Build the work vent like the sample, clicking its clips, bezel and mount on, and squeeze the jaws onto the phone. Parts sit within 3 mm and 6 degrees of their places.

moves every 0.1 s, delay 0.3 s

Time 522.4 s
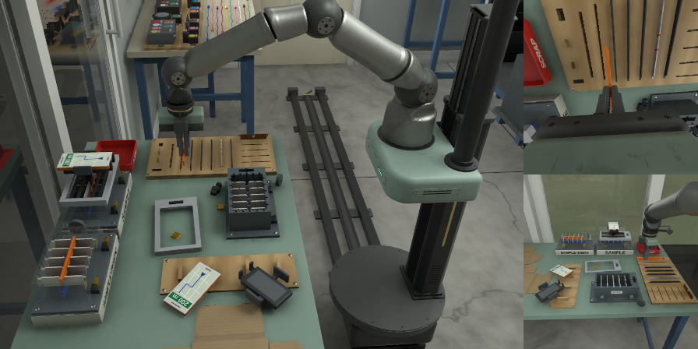C536 R455689535499600501600501508004e540598552

R536494464
R536497463
R536498463
R536499463500500499500
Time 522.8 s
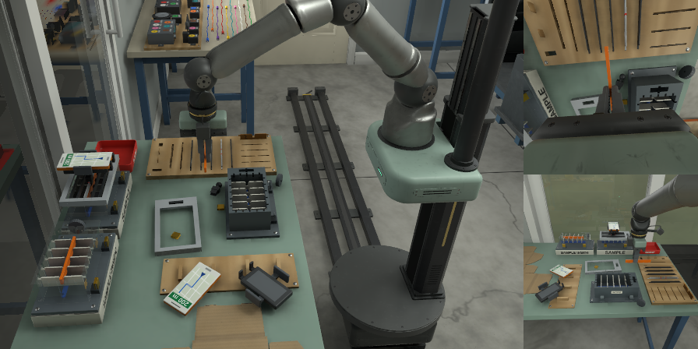C536 R470684519499600501600501508004e551590546

R535502464
R529505470
R522507479
R511509489
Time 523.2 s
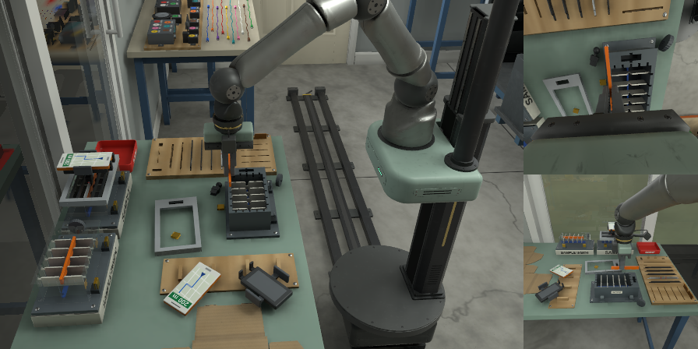C536 R486684503500600501600500508004e560587541

R503508496
R500505500
hold
R500500500
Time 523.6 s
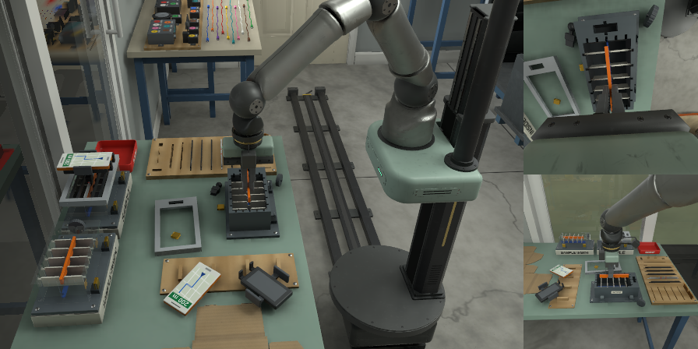C536 R494687495500600501600500508004e562587538

hold
hold
R500504500
R500508500
R500509500
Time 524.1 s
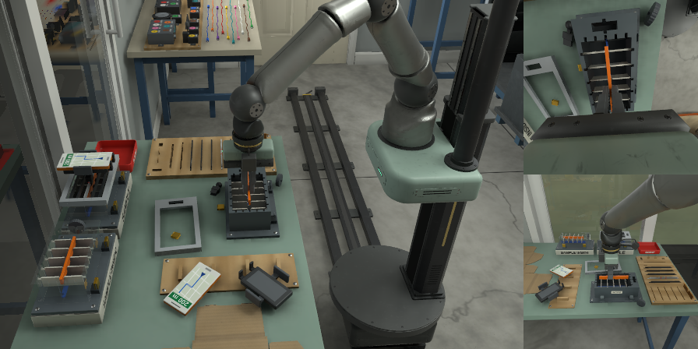C536 R494688495500600501600500508004e562587538

R500508500
R500505500
R499503500
R500502500
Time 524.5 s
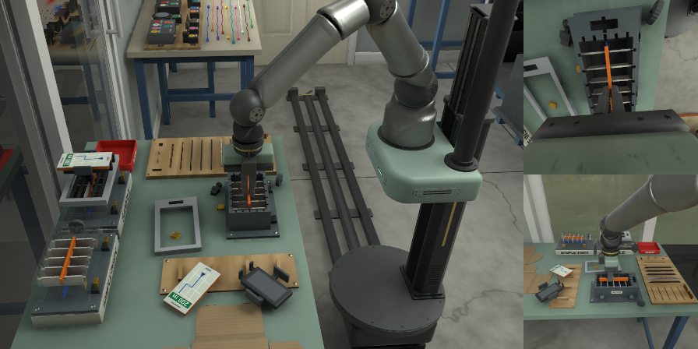C536 R494691496500600501600500508004e561588537

R501501499
R501501499
R500502500
R499503501
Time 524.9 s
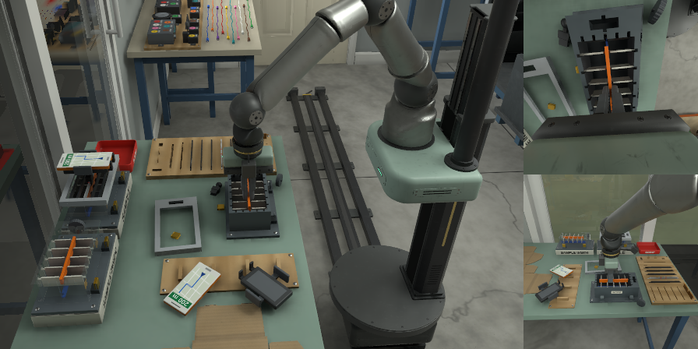C536 R494692495500600501600500508004e561588537

R500503500
R500502500
hold
hold
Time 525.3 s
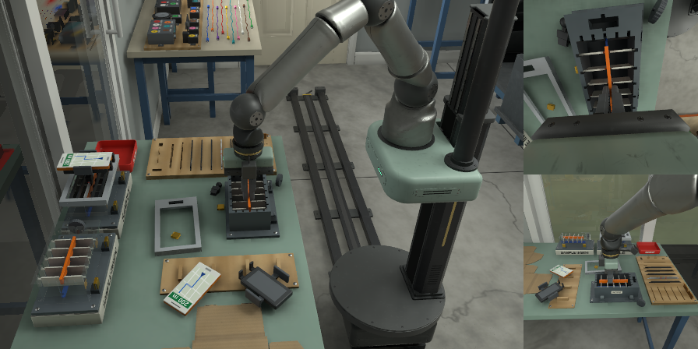C536 R494693495500600500600500508004e560589537

R500498500
R499494500
hold
hold
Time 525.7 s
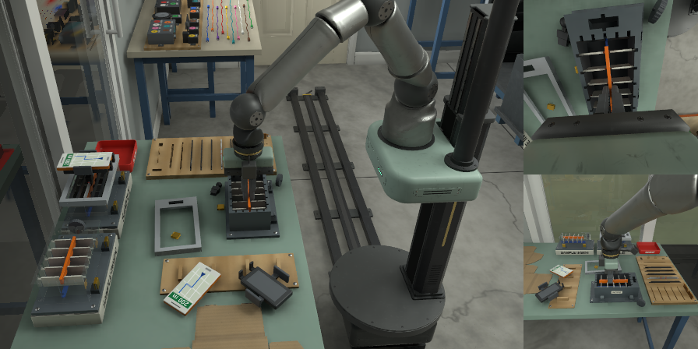C536 R494692495500600501600500508004e560589537

R500502500
R501502500
R500502500
R499501499
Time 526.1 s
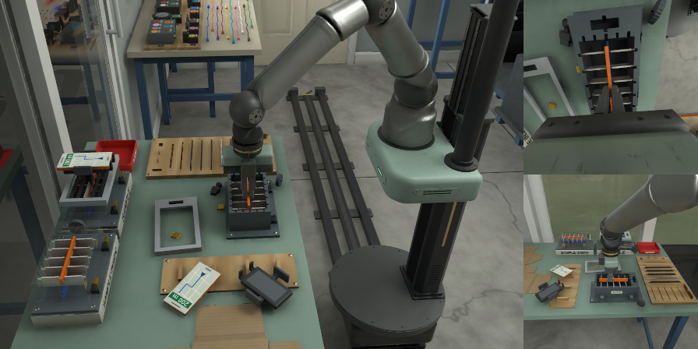C536 R494692495500600501600500508004e561588537

R499502499
R500502500
R501502501
R501503500
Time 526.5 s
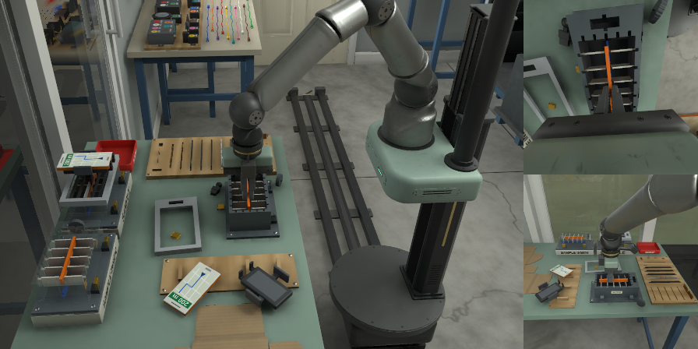C536 R494692495500600501600500508004e560589537

R500502500
hold
hold
hold
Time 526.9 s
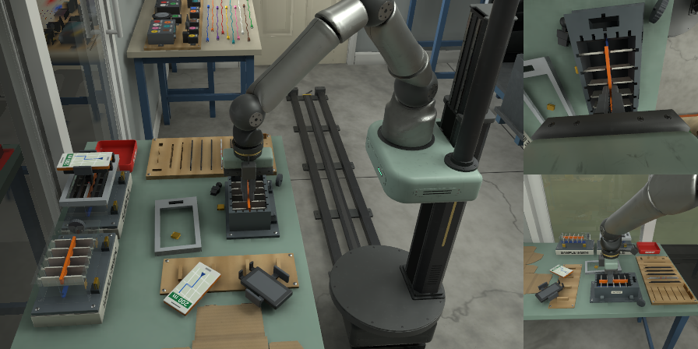C536 R494693495500600501600500508004e560589537

hold
R500501500
hold
R500502500
hold
R501501500
R501501500
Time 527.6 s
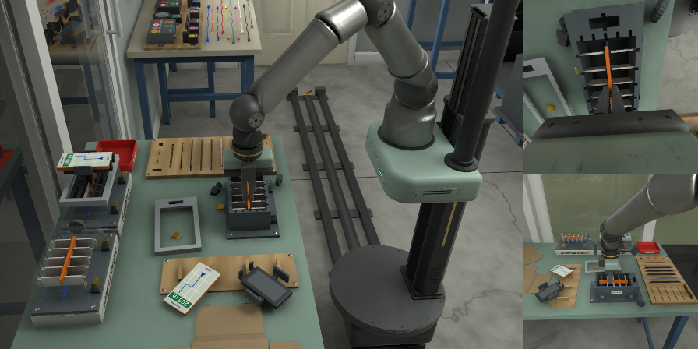C536 R494694495500600501600500508004e560589536

R500501500
R499502500
hold
R500501500
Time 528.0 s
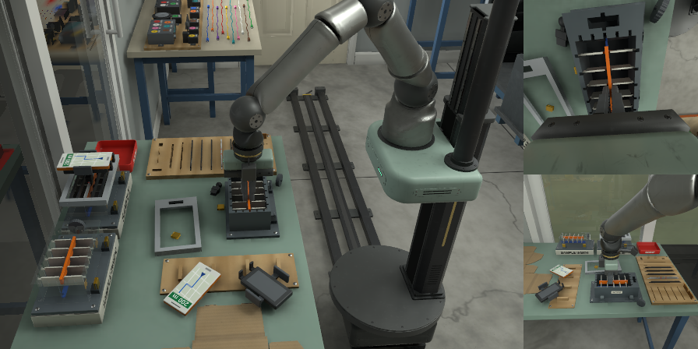C536 R494694495500600501600500508004e560589536

hold
hold
hold
hold
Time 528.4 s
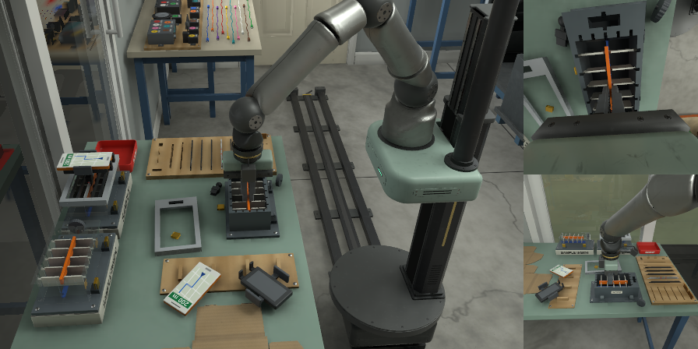C536 R494695495500600501600500508004e560590536

R500500500500500500510
R500500500500500500508
hold
hold
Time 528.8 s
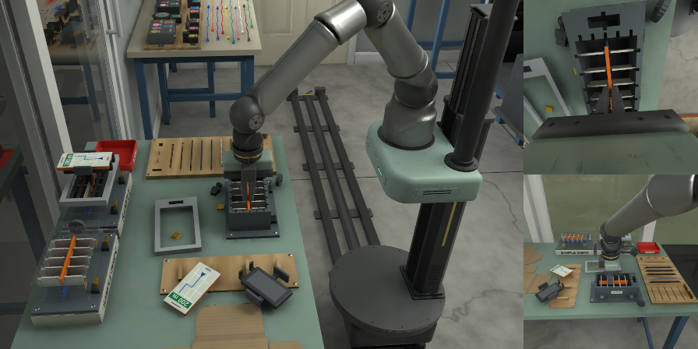C536 R494695495500600501600500508004e560590536

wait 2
R500497500
R500493500
R502487502500501500500
R504483506500503500505
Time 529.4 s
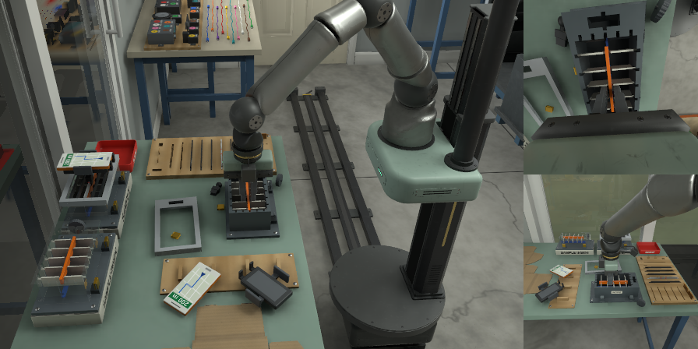C536 R494695495500600501600500508012e560589536

R510480517500507500500
R517480527500511500504
R522484534500513500500
R523490536500514500500
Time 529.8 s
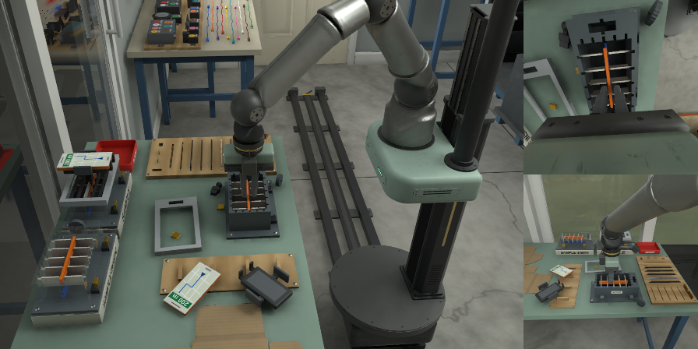C536 R495689497500600501600500504017e564585540

R523498538500515500500
R524506537500515500500
R521512533500514500500
R517515528500512500500
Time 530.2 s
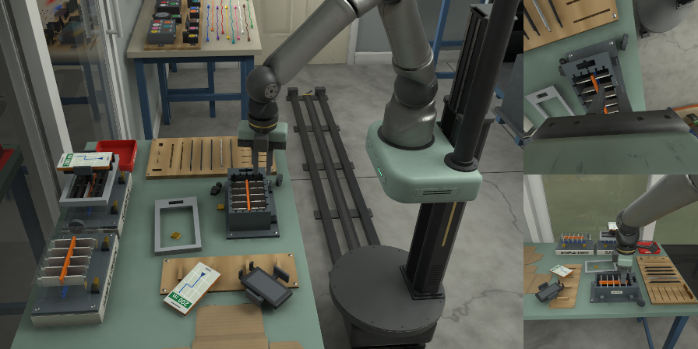C536 R505683513500600500599500484021e574575549

R510515517
R504512506501502499500
R501507500
R499502500500500500500
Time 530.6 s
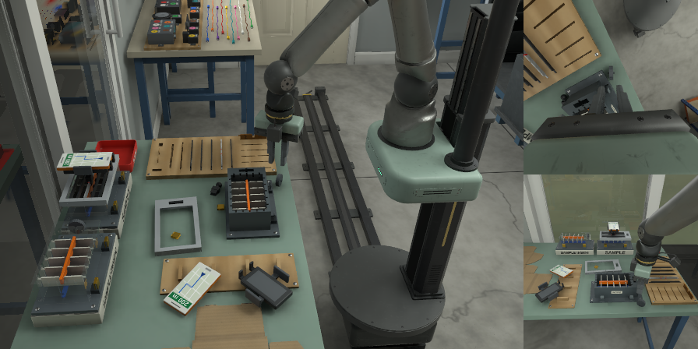C536 R513688526499600500594500465021e578572554

hold
R500500500
hold
hold
